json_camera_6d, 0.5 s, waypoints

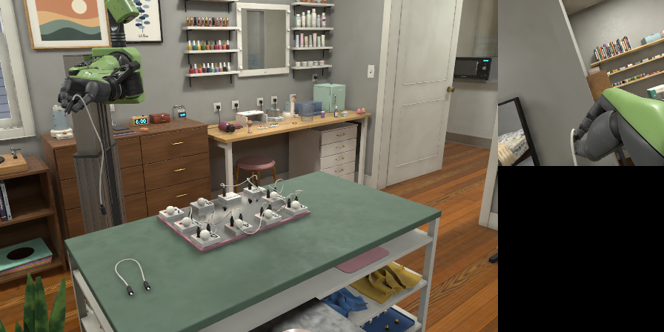R -410 -140 911, 4 67 -74, -89 -30 -33, 0, tips 14 36 125, 16 58 126, 7 44 66, -10 42 58. Base. Camera 1415, -2 -96 -29
{"arm": {"position": [-0.410, -0.140, 0.911], "rotation": [0.445, -0.675, -0.589, -0.895, -0.305, -0.326], "gripper": 0.000, "thumb": [0.014, 0.036, 0.125], "index": [0.016, 0.058, 0.126], "middle": [0.007, 0.044, 0.066], "ring": [-0.010, 0.042, 0.058]}, "base": [0.000, 0.000, 0.000]}

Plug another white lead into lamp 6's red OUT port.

{"arm": {"position": [-0.408, -0.141, 0.912], "rotation": [0.449, -0.676, -0.585, -0.892, -0.307, -0.331], "gripper": 0.000, "thumb": [0.016, 0.045, 0.123], "index": [0.018, 0.049, 0.123], "middle": [0.007, 0.044, 0.066], "ring": [-0.010, 0.042, 0.058]}, "base": [0.000, 0.000, -0.014]}
